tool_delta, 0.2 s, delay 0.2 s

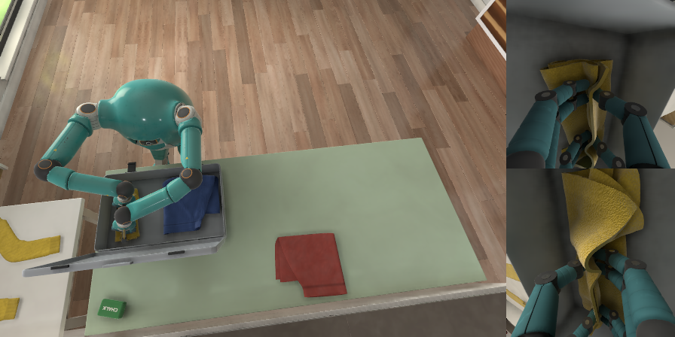R -631 1219 347, -42 91 -6, 90 42 11, 0, tips 0 -7 142, 12 10 146, -12 10 145. L -605 1216 234, -40 91 -7, -90 -41 -12, 0, tips 0 8 143, 12 -10 146, -12 -9 145. Base. Camera 1269, 0 91 42, 100 0 0

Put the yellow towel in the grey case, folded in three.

R500501502500500500500t500501499i500497498m500498499 L500499502499500500500t500478487i500519491m500517492 B500500500
